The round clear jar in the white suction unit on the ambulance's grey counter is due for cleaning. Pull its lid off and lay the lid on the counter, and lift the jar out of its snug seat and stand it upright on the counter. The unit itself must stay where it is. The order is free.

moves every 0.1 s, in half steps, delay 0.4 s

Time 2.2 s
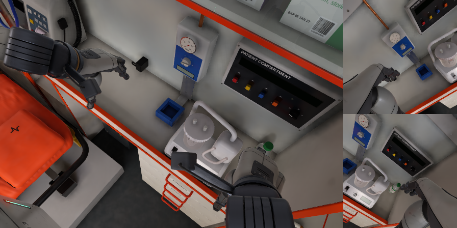C561 R539612277500600501559499581096t515488623i521606624m504606625r487607622l472604602e532605203 L471620332499600499441499419096t515512623i521394624m504394625r487393622l472396602e395590338

hold
Lt500501499i500498499
Lt500508497i500491496m500495498r500498499
Lt499515492i500484491m500490494r500492495l499495497
Lt501520487i500479485m500482487r500485490l499489492
Lt501517487i500484488m500482486r500483488l498483485
Lt499509491i500490490l499487488
Lt499504495i500495494m500493494r500492494
Lm500497498r500494495l499496495
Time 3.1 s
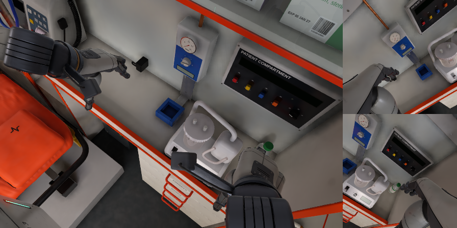C561 R539612277500600501559499581096t515488623i521606624m504606625r487607622l472604602e532605203 L471620332499600499441499419096t515520620i521388622m504389623r487390620l472394602e395590338

Lt500499500i500501501m500500501r500498499l500498498
L508506500501496496500t500492508i500511510m500512510r500512510l502511511
L520516499499490488500t500488510r500513510
L531526498499484480500t500489508i500514510m500513509r500514509l501511510
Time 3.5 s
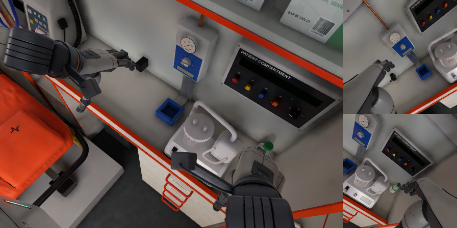C561 R539612277500600501559499581096t515488623i521606624m504606625r487607622l472604602e532605203 L471620332499600499441499419096t515536607i521371608m504371609r487373608l470378588e395590338

L537534498499480475500t500492505i500508505m500505504r500507504
L541538499499478473500t500495503i500507504m500505503r500505503
L543536497499478473500t500496502m500504503
L543536497499478473500t500496502m500504502
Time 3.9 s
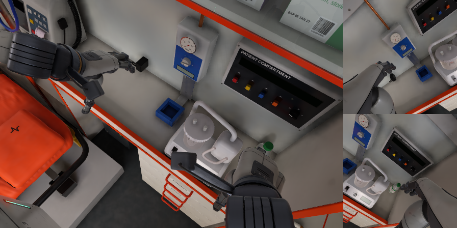C561 R539612277500600501559499581096t515488623i521606624m504606625r487607622l472604602e532605203 L472621331502600500443501418096t515532611i521376613m504376614r487377612l471383593e396590338

L543536497499478473500i500503501
L543538497499478473500t501490503i500509503m500506502
L543538497496478472500t501500500i500499500m500500501
L543538497496478472500t500501500i500497499m500499500
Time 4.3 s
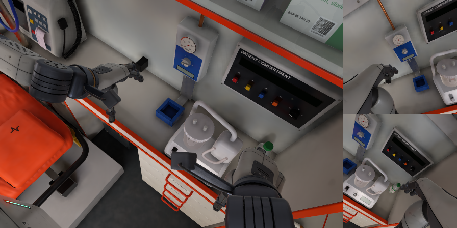C561 R539612277500600501559499581096t515488623i521606624m504606625r487607622l472604602e532605203 L482629331522597501459510409096t515520619i521388621m504386621r487388618l471391599e400593340

L541538497499476473500
L543538497499476473500
L543536497499478473500
L543538497499478473500
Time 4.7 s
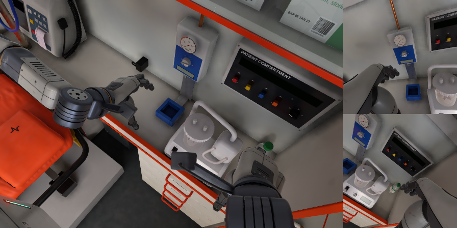C561 R539612277500600501559499581096t515488623i521606624m504606625r487607622l472604602e532605203 L492637330541591505477516404096t515514621i521394623m504391624r487388619l471391599e409598341

L543540497499478473500
L544540494499478473500
L544538494499476473500
L542538495499476473500e556532468
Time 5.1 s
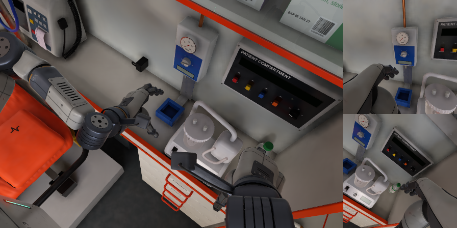C561 R539612277500600501559499581096t515488623i521606624m504606625r487607622l472604602e532605203 L502645330557581513497517402096t515517621i521389621m504389623r487388619l471391599e420604339

L542538495499478473500
L538534496498482476500
L529528498499486482500e528550480
L516516500499492490500e513542488
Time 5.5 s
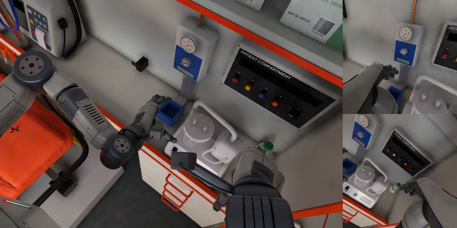C561 R539612277500600501559499581096t515488623i521606624m504606625r487607622l472604602e532605203 L513653329569568523518515403096t515517621i521389621m504389623r487388619l471391599e433613335

L506506500499496496500
hold
hold
L502502499
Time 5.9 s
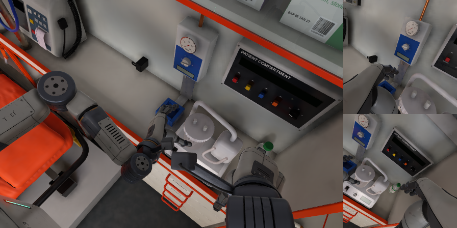C561 R539612277500600501559499581096t515488623i521606624m504606625r487607622l472604602e532605203 L521660328576555533534510406096t515517621i521389621m504389623r487388619l471391599e442622328

L516512504e505516495
L529522509e511536487
L540530510e513550480
L542532511e516544475
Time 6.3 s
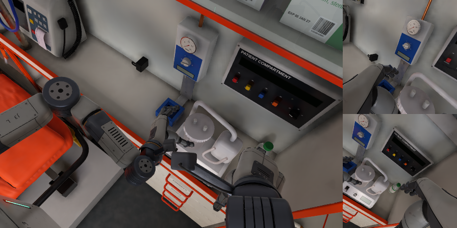C561 R539612277500600501559499581096t515488623i521606624m504606625r487607622l472604602e532604203 L522661328577554534535509407096t515517621i521389621m504389623r487388619l471391599e443624327

L534528511
L527520509
L522516506
L519512507
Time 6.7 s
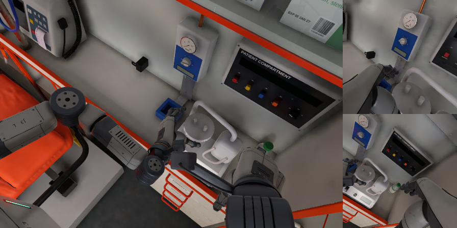C561 R539612277500600501559499581096t515488623i521606624m504606625r487607622l472604602e532604203 L529666330577554534535509407096t515517621i521389621m504389623r487388619l471391599e445631325

L512506505
hold
hold
Lt500496502i500506503m500506502r500505503l501508505
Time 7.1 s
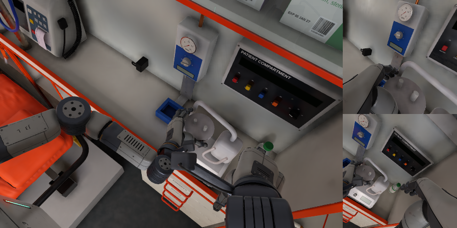C561 R539612277500600501559499581096t515488623i521606624m504606625r487607622l472604602e532604203 L535670332577554534535509407096t515517621i521389621m504389623r487388619l471391599e448635320

Lt500488504i500512504m500512503r500511503l501513508
Li500512503m500512502r500512502
Lt500503499i500502501m500511501r500512501
Lt500495502i500501501m500502500r500503500l500499500
Lt500476504i500510503m500505500
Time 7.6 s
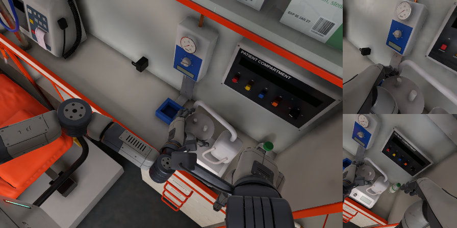C561 R539612277500600501559499581096t515488623i521606624m504606625r487607622l472604602e532604203 L536671332577554534535509407096t515515622i521392623m504392624r487391620l472395602e449635319

Lt501457503i499519504m500508500
Lt501456502i499523505m500513501
L500502500t501459501i499530505m500520500r500503500l500502501
Lt501462501i498532505r500504500
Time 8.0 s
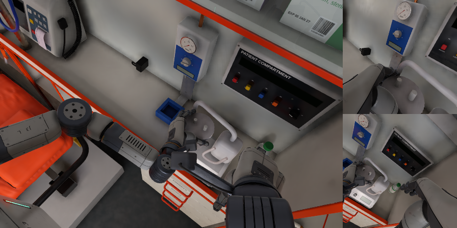C561 R539612277500600501559499581096t515488623i521606624m504606625r487607622l472604602e532604203 L536671333577554534535509407096t515514622i521396625m504400625r487403622l472403606e449635319

Lm501521499
hold
hold
hold
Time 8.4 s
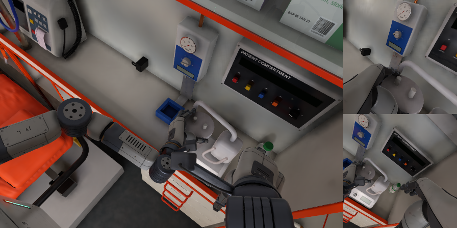C561 R539612277500600501559499581096t515488623i521606624m504606625r487607622l472604602e532604203 L536670332577554534535509407094t515504625i523394624m503397626r487403622l472404606e449635319

R488516501498502507500 L499490498
R473534501494504516500 L495478495
R459552501492504523500 L476474490
R449566502491506527500 L458476483m502520499r500506500
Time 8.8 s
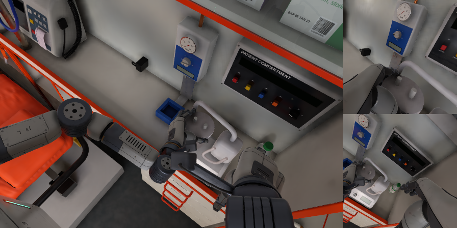C561 R539612277500600501559499581096t515488623i521606624m504606625r487607622l472604602e532604203 L536671333577554535535509407093t515504625i522395624m503398625r487405622l472404607e449635319

R445574503488506532500 L444480478
R443576503489506534500 L435484483t503461501m503520499r500503500
R441576504491506534500 L428486503500498500500r500499500e463484539
R441574506490506532500 L424486527500496500500e458462543
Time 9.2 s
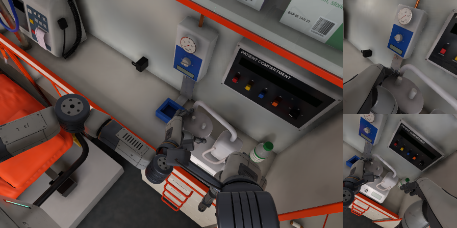C561 R534619277489599497560508579096t515488623i521606624m504606625r487607622l472604602e533606203 L534667331577554534535509407093t514505625i522395624m502398625r487405622l472404607e448633321

R445574517492506533500 L423488550502494499500t502461501i497530504r501501500e449436547
R446574529499506534500 L422488565502494499500r501504501e441428543
R451568547508506531500 L422488571500494500500e433422537
R455560562516506529500 L420490570500494500500t501461501r500502500e435422526
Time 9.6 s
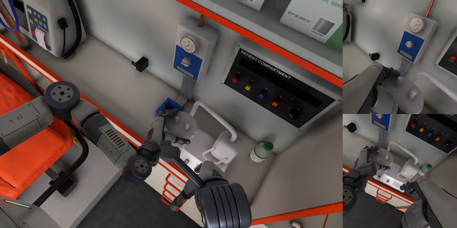C561 R518637277462592490558532574096t515488623i521606624m504606625r487607622l472604602e533610202 L518664329576555535536509407093t515505625i522395625m503398625r487406621l472404607e441630329

R467546575523504523500 L422490569500492500500r500503500e431438521
R478534585530504519500 L422488571500492500500e421462522
R485524589533504514500 L425490568500494500500r500501500
R489516590536504511500e507506542 L430490563500494500500
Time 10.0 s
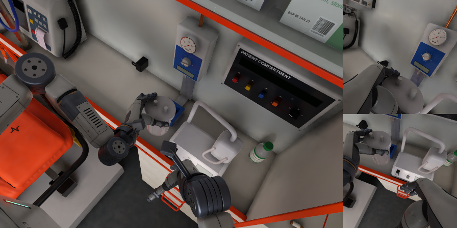C561 R507651284443582491553545572096t515488623i521606624m504606625r487607622l472604602e535614204 L503662342575554538539509408093t515505625i521395625m503398626r488406622l472404607e428616338

R492514591536504509500e508508543 L447492548501494502500
R492512591536504509500 L465494532501496502500e456504506
R494514591536504509500 L484496517
R492514593538504508500
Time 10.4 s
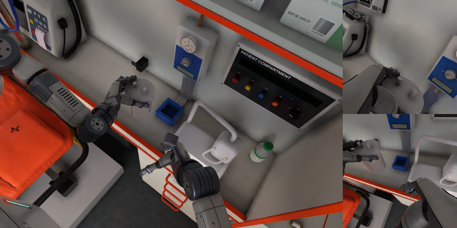C561 R500659305430570510547536580096t515488623i521606624m504606625r487607622l472604602e537617212 L483660359573554542544508411093t515505625i521395625m503398626r487406622l472404607e411606343

R492514593538504508500 L500498500
R492514591536504509500
R494512591534504509500
R494512585533504508500
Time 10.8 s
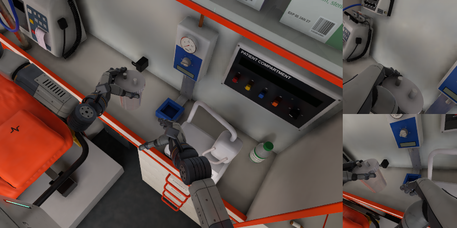C561 R498662325425559529547518586096t515488623i521606624m504606625r487607622l472604602e538621223 L477659365572554543546509412093t515505625i521395625m503398626r487406621l472404607e400606345

R498510567526504505500
R500506546518504503500
R501502525 Lt501462501i497531504m503520499r500503501
hold
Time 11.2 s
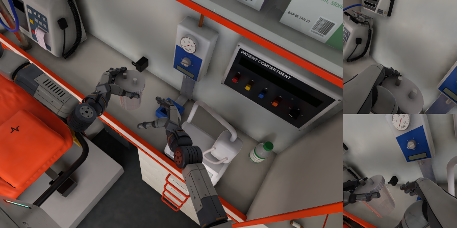C561 R496664345421544543548500588096t515488623i521606624m504606625r487607622l472604602e536632237 L477659365572554543546509412093t515505625i521395625m503398626r487406621l472404607e400606345

hold
R502500499 Lm504520499r500505500
hold
R498500501
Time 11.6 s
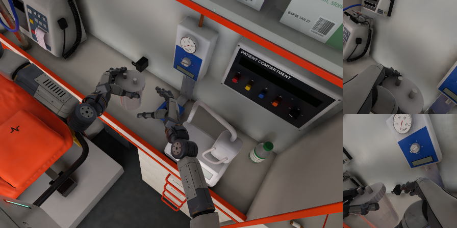C561 R495665354421537549550492586096t515488623i521606624m504606625r487607622l472604602e532645243 L477659365572554543546509412093t515505625i521395625m503398626r487406622l472404607e400606345

R486502510499500502500 Lr500501500
R469502523497500503500
R459502532495500504500
R458502534495500504500
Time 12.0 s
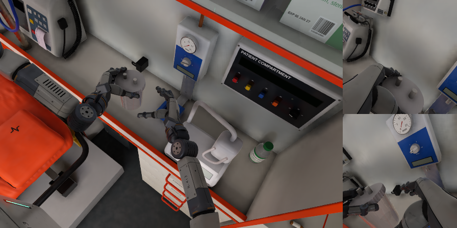C561 R495665354422537549550492586096t515488623i521606624m504606625r487607622l472604602e532645243 L477659365572554543546509412093t515505625i521396625m504399626r487407622l472404607e400606345

R462504529495500504500
R471504522
R476504517
R477502515
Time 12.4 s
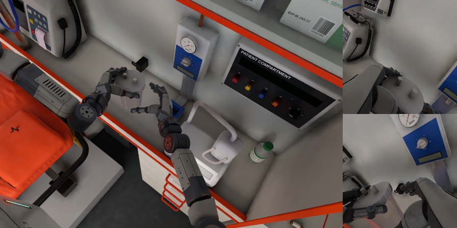C561 R490666358421537548550495586096t515488623i521606624m504606625r487607622l472604602e531640250 L477659365572554543546509412093t515505625i521396625m504398626r487407622l472404607e400606345

R477502515 Lt501463501i497531504r500502500
R478504512
R487504506
R496500501
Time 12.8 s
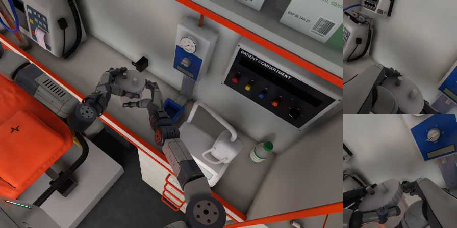C561 R482667364420536547550498586096t515488623i521606624m504606625r487607622l472604602e528630260 L477659365572554543546509412093t515505625i521396625m504398626r487407622l472404607e400606345

hold
Rt500505501i500495501m500494500r500494500l500496502
Rt500511501i500488501m500488500r500488500l500491505
Rt500513501i500486501m500488500r500488500
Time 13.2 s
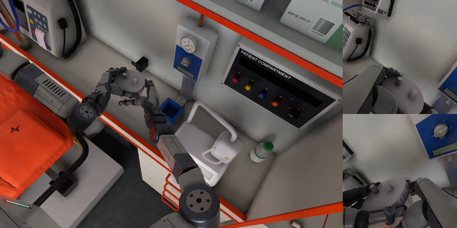C561 R478667366420536548550498586096t515488623i521606624m504606625r487607622l472604602e525627264 L477659365572554543546509412093t514505625i521396625m504399626r487407622l472404607e400606345

Rt500512500i500489500m500488500r500489500l501494503
Rt500509502i500498501m500501500r500498500l501498501 Lt503464502
Rt501526502i500490502m500499500
Rt502542498i499480502m500494500
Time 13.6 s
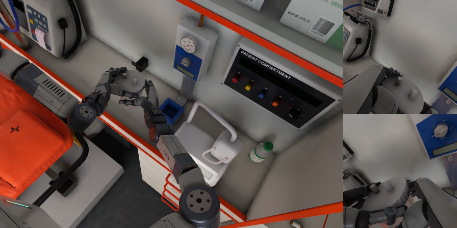C561 R478667366420536548550498586091t515493624i521599626m504600625r488600622l472600605e525627264 L477659365572554543546509412093t514505625i521396625m504399626r487407622l472404607e400606345

Rt502541497i499477502m500491500
Rt503541495i499473500m500488499r500497500l500498501
hold
Rr500493500
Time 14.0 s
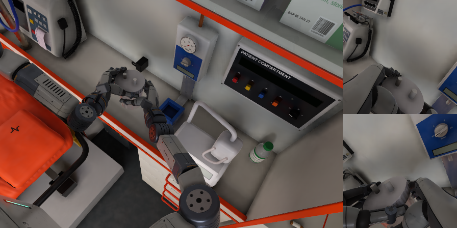C561 R478667366420536547550498587080t515501625i521597625m504595625r487594622l473595607e525627264 L477659365572554543546509412093t514505625i521396625m504398626r487407622l472404607e400606345

R501500502i500475501
Lt504464502i496531504m502520499
L499498498
L499492498
L499484498
L501480498
L501474498
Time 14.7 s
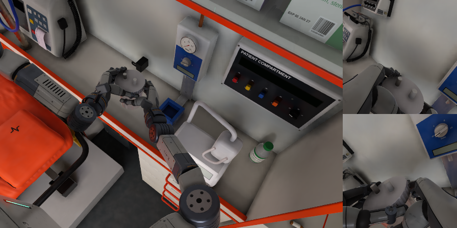C561 R478667366420537547550498587078t515501625i521595625m504593625r487592621l473593608e525627264 L477659365572554543546509412093t514505625i521396625m504398626r487407622l472404607e400606345

Rt500543495m500491500r500498500 L501462498
Ri498477500r500500501 L501450496
L499450496
Rt502542495m500490499r501495500 L498466499i498530504m503518500r501500500
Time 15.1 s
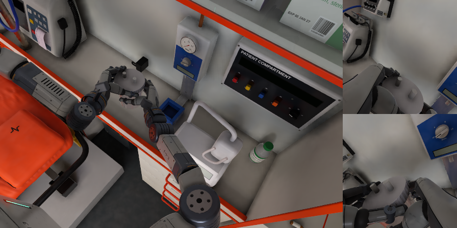C561 R478666366420536547550497587078t517500625i522595626m504593625r487591621l473593608e525626264 L477657365572555543546509412093t513505624i520396625m503398626r487407622l472404607e399605344

L498482501r501497500
hold
Lt500464502m503518499r500501500
Lr500505500
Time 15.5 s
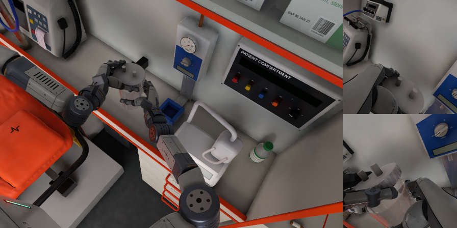C561 R478668366420537547550498587078t514501625i521595625m504594626r487592622l473593608e525627264 L477648365572554543546509412094t517506625i519396625m503399626r487408622l472404607e396601343

R498500501 L499500502
R492512502500510500500 L485496512500498500500t499464502r500497500
R491526505500520500500 L468488527499496502500
R491536507502528499500t504542495i499476500 L448480543499494502500
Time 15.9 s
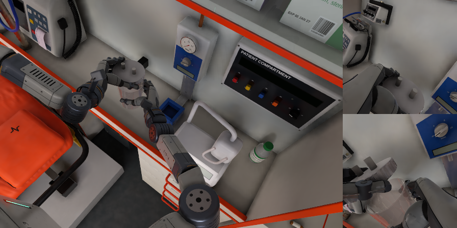C561 R478667366420537547550498586078t514501625i521595625m504593625r487591622l473593608e525627264 L477646365572554543546509412094t517506625i520396625m503399626r488407622l472404607e396600343

R489542507502534499500 L432476556499492504500t499464502r500504500
R486544508501536498500e467524532 L428476561499490504500e423500484
R484546509499536498500e471546524 L424476564497488505500
R485548506499534498500 L427486566498488507500t499464502i499530504m503519499r500496500
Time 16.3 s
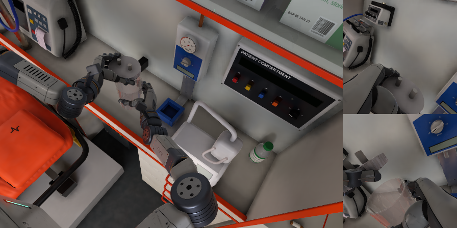C561 R477671367425536555559498581078t514501625i521595625m504593625r487591622l473593608e522621269 L472644369570555544548509413094t516506625i520396625m503399626r488406622l472404607e391600343

R484546509501534498500 L429502567498486507500
R484546511502534499500e452558523 L438528563496484509500
R484544509502534499500e454568515 L451554555496482509500r500505500e496534507
R489540505500526500500e462564504 L472578541496482509500e521532515
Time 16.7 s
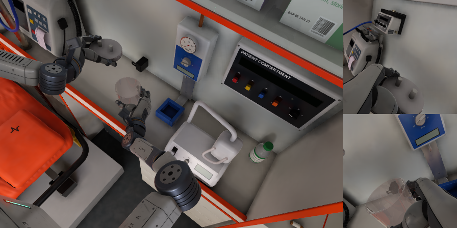C561 R475682369443537573578496562078t515501625i521595625m504593625r487591622l473593608e514625276 L456639383565558549554509416093t515506624i520396625m503399626r488410622l472404607e375601339

R491534505500518500500e472554497 L485592529496482509500r500503500e539522522
R496528501e482542495 L498596517498484507500r500496500e554522524
R498524501500502500500e490532492 L505600511498484507500
R500524500e493528491 L508602512498484507500
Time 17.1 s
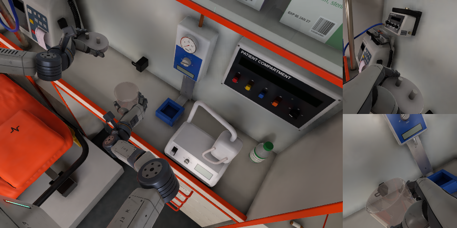C561 R472691372461537585590495543078t515501625i521595625m504593625r487591622l473593608e504638281 L444646395556563553562511422094t514506624i521397625m504399626r488407622l472404607e368606338

R500522500e492522494 L506600513496486507500t502464502i497530503r500503500
R500512500e495512497 L505598511496486507500r500505500
R499502498500500500500 L507600511496486507500r500503500
L507596511498486507500r500496500
